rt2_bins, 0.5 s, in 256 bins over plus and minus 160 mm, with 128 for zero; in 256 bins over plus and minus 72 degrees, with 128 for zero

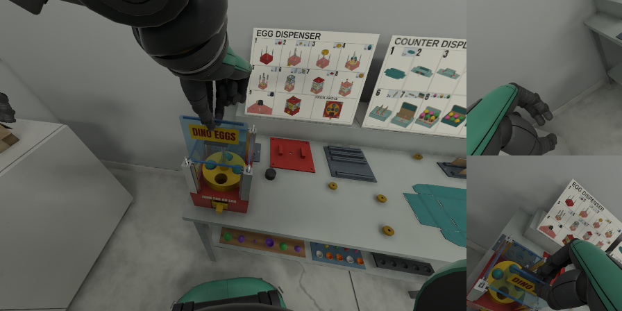R 367 0 1127, 6 -2 -100, 94 -34 6, 0, tips 15 40 124, 23 52 126, 7 53 125, -10 43 56, -22 42 51. L 455 433 1086, 0 -1 -100, -97 26 0, 19, tips 15 -30 124, 23 -64 125, 6 -64 126, -10 -40 66, -22 -39 60. Base. Head -6 41. Camera 136 -9 1296, 66 -8 -75, -11 -99 1

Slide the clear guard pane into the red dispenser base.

0 130 128 123 128 128 130 255 128 128 128 129 129 129 128 128 128 128 128 128 128 128 128 128 128 128 128 128 128 204 128 128 128 128 128 128 128 128 128 128 128 128 128 128 128 128 128 128 128 128
